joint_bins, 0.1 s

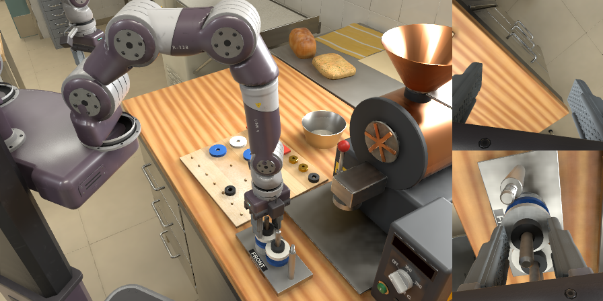R joints 73 45 32 98 0 5 52, 158 -509 95, 0 0 -100, 82 -58 0, 43. L joints -18 5 22 121 0 31 18, 335 100 316, 0 0 -100, 0 100 0, 94. Torso joints 931. Base. Camera -426 -744 847, 68 38 -63, 44 -89 -7

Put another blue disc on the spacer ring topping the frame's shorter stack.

127 119 126 134 128 133 129 117 128 128 128 128 128 128 128 255 128 128 128 128
